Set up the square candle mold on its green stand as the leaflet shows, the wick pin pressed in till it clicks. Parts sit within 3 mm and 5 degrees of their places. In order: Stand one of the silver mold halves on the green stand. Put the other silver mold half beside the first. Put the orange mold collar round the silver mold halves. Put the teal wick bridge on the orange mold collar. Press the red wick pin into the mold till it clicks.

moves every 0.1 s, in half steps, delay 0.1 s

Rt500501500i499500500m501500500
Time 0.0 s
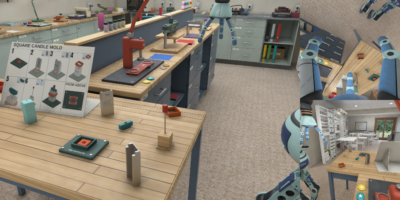C523 R574553544500600500463500407142t500418647i571541647m429541647e631464483

R500500500500526500500t500512500i490494500m510494500
R498500498500568500500
R499500496500592500500t500510499i491495499m509495499
R499500496500598500500t500507499i491495499m509495499
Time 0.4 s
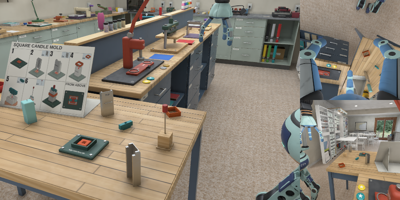C523 R574553544500600501428500431123t500430647i560535647m440535647e631464483

R499500496500602498500t500506500i490495500m510495500
R499500496500602498500t500505500i490494500m510494500
R499500496500572500500t500506500i489494500m511494500
R500500498500532500500t500507500i490494500m510494500
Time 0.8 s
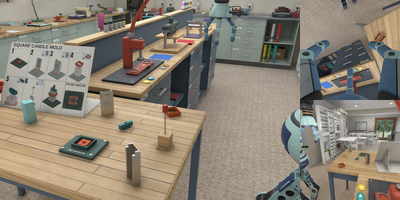C523 R573553543501600501400501492100t500438646i548528647m452528647e631464482

R500500500500508500500t500508500i490494500m510494500
Rt500509500i490494500m510494500
Rt500509500i490494500m510494500
Rt500509500i490494500m510494500
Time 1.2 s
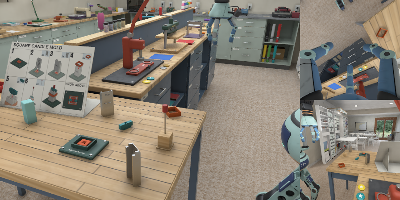C523 R573553543501600501400501496075t500448646i536521647m464521647e631464482

Rt500511500i490494500m510494500
Rt500512500i490494500m510494500
Rt500512500i490494500m510494500
Rt500512500i489494500m511494500 B501502500
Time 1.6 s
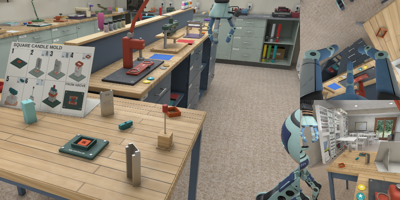C523 R573553543501600501400501496047t500462647i525514647m475514647e631464482

Rt500512500i495497500m505497500 B504507500
Rt500512500i495497500m505497500 B507512499
Rt500504500i498499499m502499499 B509516499
Rt500506497i488493495m512493495 B512520499
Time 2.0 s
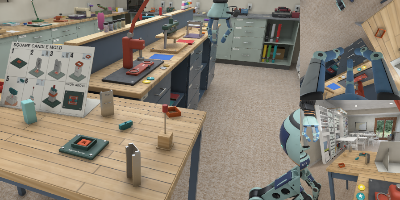C523 R569553540500600500400500496028t500476647i518510647m482510647e627464479

Rt500505500i499499500m501499500 B514524499
Rt500509497i490494495m510494495 B516528499
Rt500518492i481489487m519489487 B517531499
Rt500499501i504503502m496503502 B519533499
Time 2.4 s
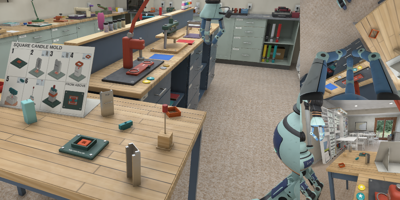C523 R559553531500600500400500496003t500487643i506503641m494503641e617464471

Rt500494504 B520535499
B520536499
Ri505503502m495503502 B520537498
B521536498
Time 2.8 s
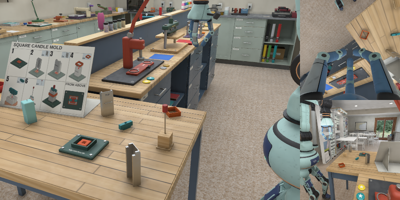C523 R545553520501600501400501497021t500481647i516510646m484510646e602464459

B521536499
B520535499
B518533499
B517530499
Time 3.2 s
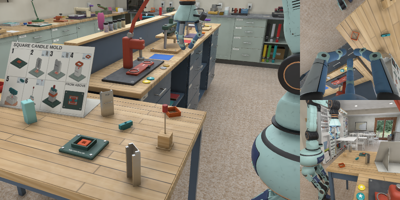C523 R531553509501600501400501497022t500481647i516510646m484510646e588464448

B515527499
B514524499
B512520499
B509515499
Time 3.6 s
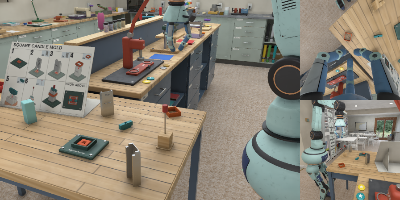C523 R521553502501600501400501497022t500481647i516510646m484510646e579464441

B506511499
B503507500
hold
hold
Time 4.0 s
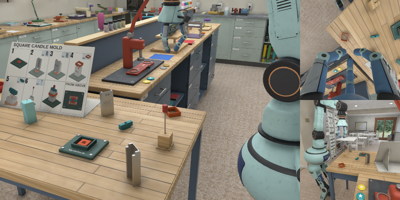C523 R519553499501600501400501498022t500481647i516510646m484510646e576464438

hold
hold
hold
R492510471500506500500
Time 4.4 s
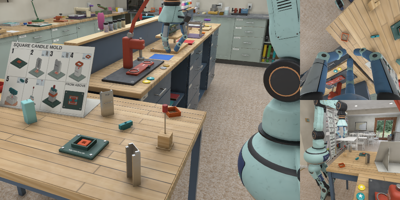C523 R519553500501600501400501498022t500481647i516510646m484510646e576464438

R484520441500510500500
R476528416500514500500
R470534399500518500500
R469538390498520500500
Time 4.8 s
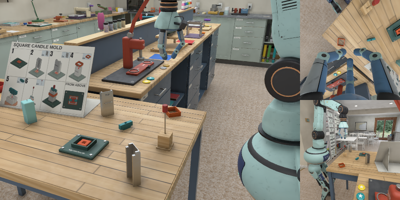C523 R514559482501600501400501508022t500481647i516510646m484510646e578463433

R469536390498520502500
R469538390498520502500
R470538388498520500500
R470538388498520500500
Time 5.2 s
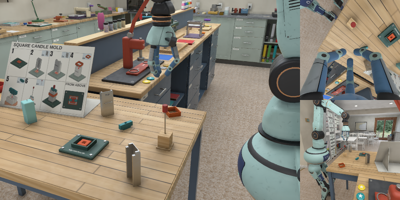C523 R507567458501600501403501523022t500481647i516510646m484510646e578463431

R468538390500520502500
R469538390498522502500
R468538390498522502500
R468538390498520502500
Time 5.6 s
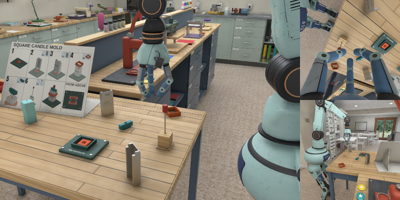C523 R500575433501600501408500538022t500481647i516510646m484510646e572464429

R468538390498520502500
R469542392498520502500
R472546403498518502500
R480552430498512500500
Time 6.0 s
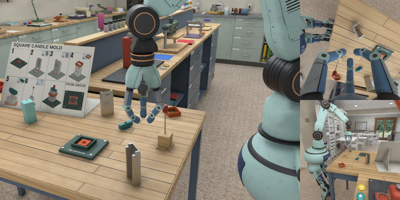C523 R493584410500600501414500551022t500481647i516510646m484510646e561468424

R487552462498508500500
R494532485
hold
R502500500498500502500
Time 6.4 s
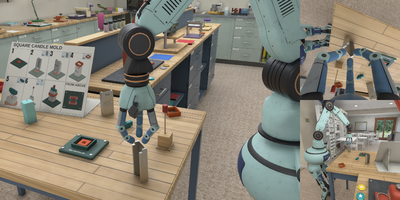C523 R492592405501600501416500555022t500481647i516510646m484510646e555471421

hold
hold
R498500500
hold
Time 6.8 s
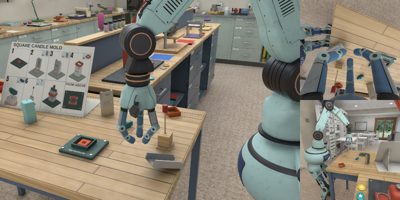C523 R492592405500600500416500555022t500481647i516510646m484510646e555471421

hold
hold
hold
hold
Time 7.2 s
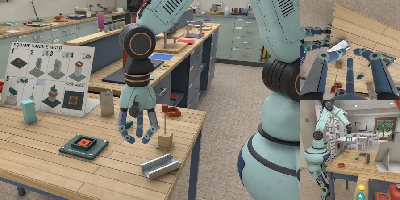C523 R492592405500600500416500555022t500481647i516510646m484510646e555471421

hold
R514504504502478500500t500499500i501501500m499501500
R527508508502456502500
R535510511503442505500
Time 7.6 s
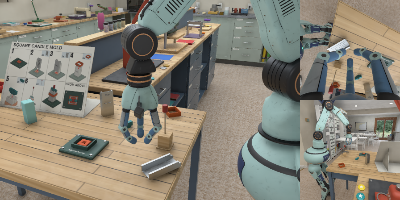C523 R494592406499600501408499540024t500480647i517510646m483510646e557470422

R536512513503434505500
R539514512504424503500
R541516512504418503500
R539518512505414505500
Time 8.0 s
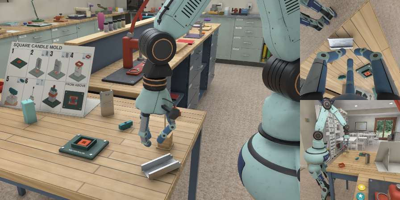C523 R503595409495600502401495484025t500480647i517511646m483511646e562467423

R536520513505410505500
R535522511505406505500
R531524511505404505500
R527524510505406505500
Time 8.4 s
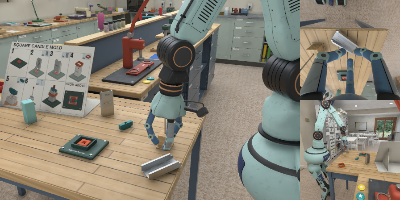C523 R510600411490599501436494424025t500480647i517511646m483511646e565466424

R523524507503406505500
R518524505504410503500
R513524506505416505500
R510522503505420505500
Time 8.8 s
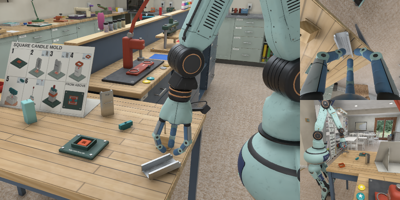C523 R514606412487599496498496400025t500480647i517511646m483511646e563467425

R506520501504426503500
R504518503504438503500
R502516502501450504500
R502510500502470502500
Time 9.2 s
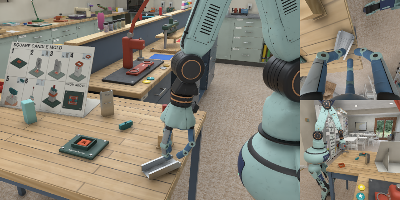C523 R515610413487599493544499410025t500480647i517511646m483511646e559469425

hold
hold
hold
hold
R496512499498498500500
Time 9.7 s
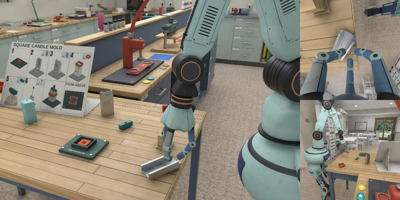C523 R515610413487599493549500413025t500480647i517511646m483511646e559469425

R494522497498494500500
R494530497
R496532497
R496526499
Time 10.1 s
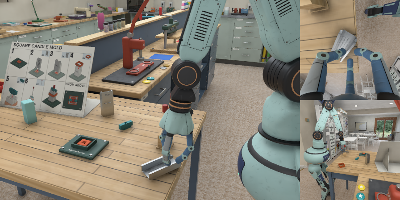C523 R514615412488599492551499414025t500480647i517511646m483511646e551472424

R496520499
R498516498
R500510498
R500504500
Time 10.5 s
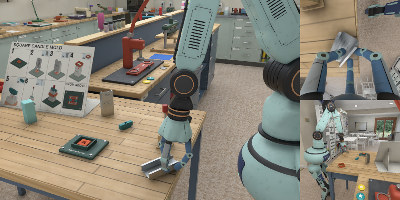C523 R514620412488599492551499414025t500480647i517511646m483511646e547475424

hold
hold
Rt500505500i496497500m504497500
hold
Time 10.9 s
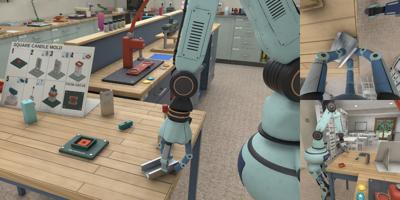C523 R514620412488599492551499414023t500481647i517510647m483510647e547475424

Rt500505500i496497500m504497500
Rt500505500i496497500m504497500
Rt500505500i496498500m504498500
Rt500505500i495497500m505497500
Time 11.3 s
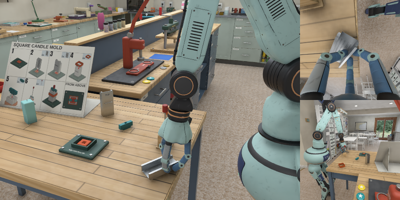C523 R514620412488599492551499414012t500487647i512507647m488507647e547475424

Rt500500499i499500500m505497500
Rt500506497i494496496m506496496
Rt500517491i481488487m518489487
Rt500526484i472483477m527483476
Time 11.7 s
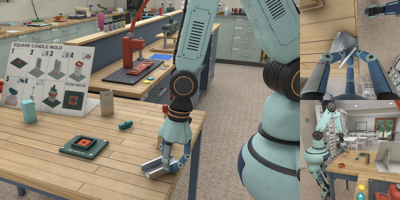C523 R514620412488599492551499414003t500489646i507506645m494506645e547475424

Rt500528481i473481475m527481475
R500494500t500528481i475481476m526481476
R500488500m525481476
R500478500t500527482i473482475m527482475
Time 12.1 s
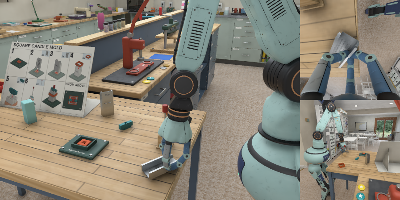C523 R514619412488599492551499414001t500490646i505506644m495505644e549474424

R500474500
R500482500
R500492500
hold
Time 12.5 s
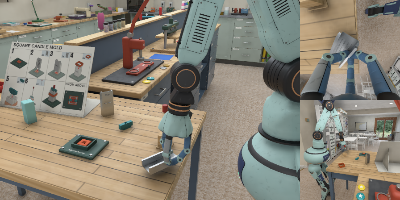C523 R514615412488599492551499414001t500490646i505506644m495506644e553472425

hold
hold
R490490499507496493500
R480478499516492486500
R469468506525490481500
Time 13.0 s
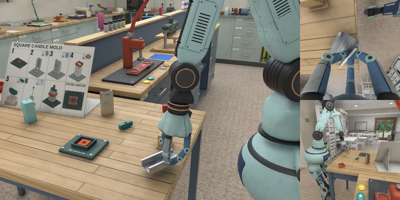C523 R513613412492600495553500415001t500490646i505506644m495506644e553471423

R458466510528488478500
R443462516530486476500
R432460522532486474500
R421460531537484471500
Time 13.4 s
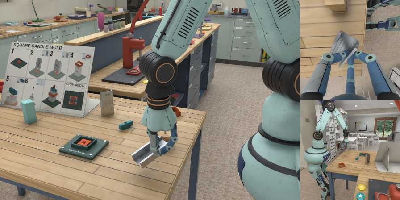C523 R503606415508598516561507421001t500490646i505506644m495506644e547475419

R412462538537484469500
R403466542537484469500
R400470548539482469500
R400476550539482467500
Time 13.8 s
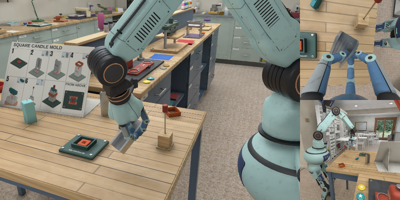C523 R484597425526586543572512432001t500490646i505506644m495506644e530489414

R402484550539482467500
R410494548539482469500
R419500545537480471500
R432508537535482471500
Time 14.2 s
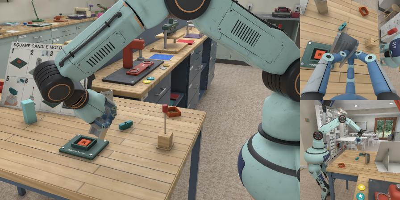C523 R463593437537562569583510445001t500490646i505506644m495506644e513514410

R445514530534484473500
R460520523532484474500
R473524516530484476500
R484526510525486479500
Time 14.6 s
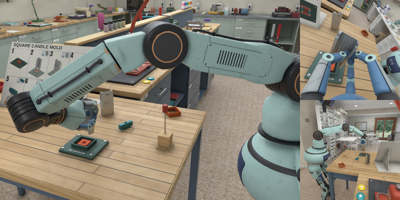C523 R452595443539536585590504457001t500490646i505506644m495506644e505538407

R491526505521490483500
R496516501512494490500
hold
hold
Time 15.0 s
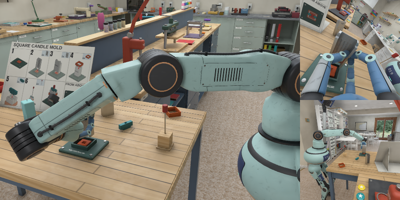C523 R450598444537522591593500463001t500490646i505506644m495506644e504547405

hold
hold
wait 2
R499508496502496502500
R497516492503494505500
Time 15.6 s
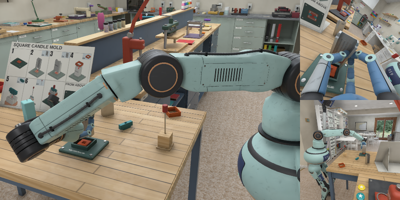C523 R451599444536522591593500463001t500490646i505506644m495506644e504547405

R499518494
R500516498
R500514500
R500514500
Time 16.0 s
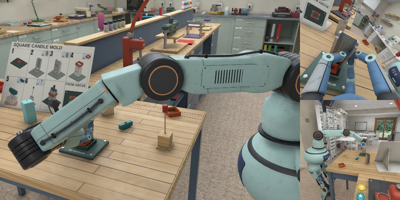C523 R450603443533521592594502465001t500490646i505506644m495506644e504550404

R500514500
R500512500
R500512500
R500512500
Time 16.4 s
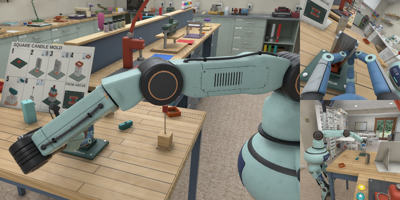C523 R450605443534521592594502465001t500490646i505506644m495506644e504553404

R500508500
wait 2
Rt500514492i485490489m515490489
Rt500499500i499500500m501500500
Rt500498500i502501500m498501500
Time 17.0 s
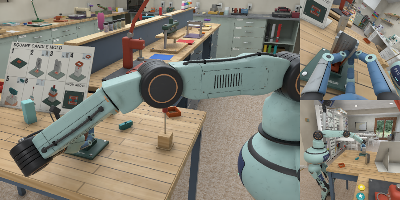C523 R450607443534521592594502465003t500489646i506506645m495507645e504554404

Rt500496500i503502500m497502500
Rt500493500i506502500m493502500
Rt500493500i508502501m492502501
Rm492501501
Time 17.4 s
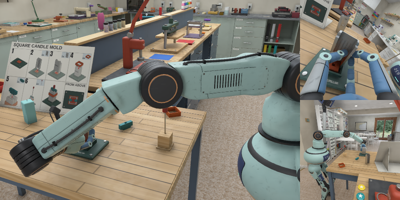C523 R450607443533521592594502465015t500482646i512509645m489509645e504554404

Rt500499500i505501501m495501501
hold
Rm499500501
Ri501500501
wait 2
R496486489
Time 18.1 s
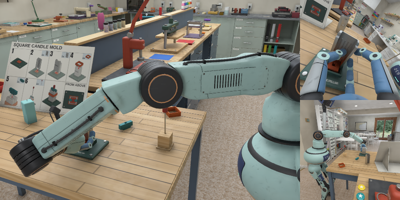C523 R450607443533521592594502465023t500481646i517510647m483510647e504554404

R491468478498502502500
R489444476485508506500
R492422485470516512500
R499400506459522518500
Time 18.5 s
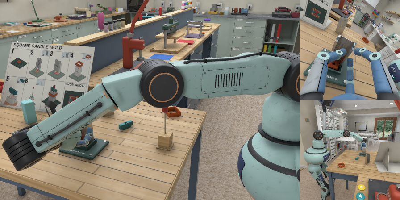C523 R448598439536529588592502461023t500481646i517510647m483510647e505546404

R503394535452526523500
R507418576452528527500
R512452611451528529500
R516478628453528534500
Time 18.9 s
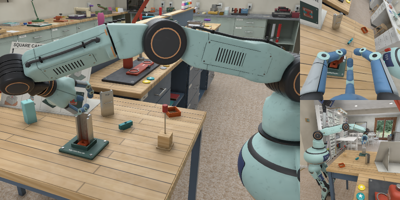C523 R449580450543564564583502444022t500481646i517510647m484510647e509521421

R516492628454528536500
R516498628458528538500
R516498628460528541500
R518500628461526543500
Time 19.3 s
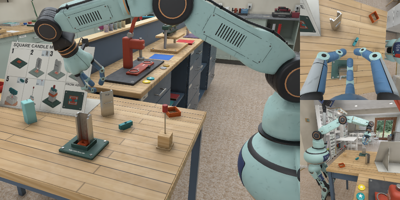C523 R453579477531590530568501427022t500481646i517510647m484510647e519506444

R518504624465526543500
R515524607472522538500
R512544587479518531500
R505552549489510519500
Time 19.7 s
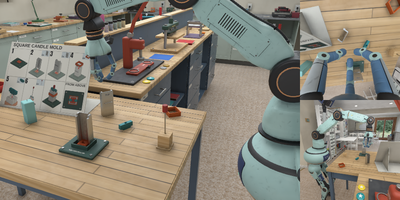C523 R456583502505600503553500415022t500481646i517510647m484510647e528502461

R502544514
R500526500
R500508498500500500500
hold
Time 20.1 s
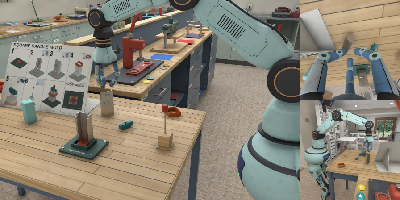C523 R456590506500600500551500414022t500481646i517510647m484510647e528503463

hold
hold
R502510500
R506522503
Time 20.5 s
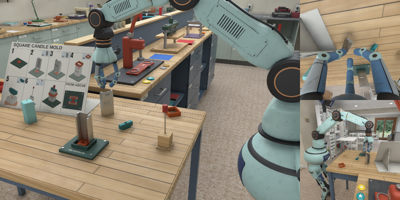C523 R456590505500600500551500414022t500481646i517510647m484510647e528503463

R504536503500498500500
R500542502
R500536500
R500524500
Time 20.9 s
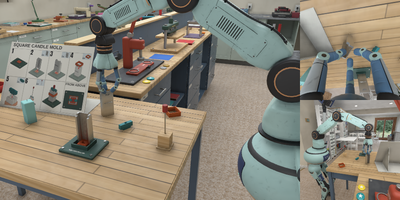C523 R457598506500600500551500414022t500481646i517510647m484510647e527506464

hold
hold
R500500500t500505500i495497500m505497500
hold
